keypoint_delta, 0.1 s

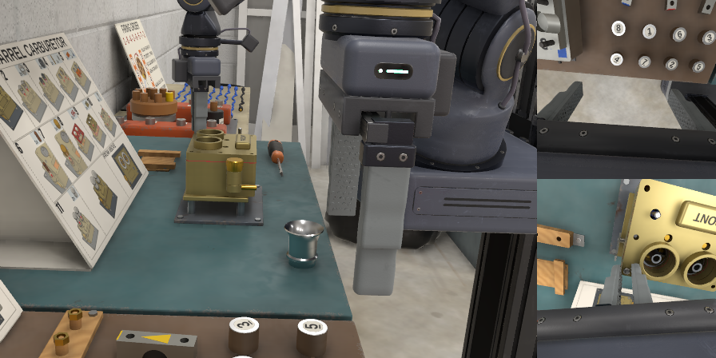R -112 224 1026, 0 100 0, 32 0 -95, 12. L 62 140 351, 0 100 0, -3 0 100, 110. Base. Camera 1128, 1 30 96, 100 -5 0

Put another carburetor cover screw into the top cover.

R499489500501500500501500500 L500500500 B500500500
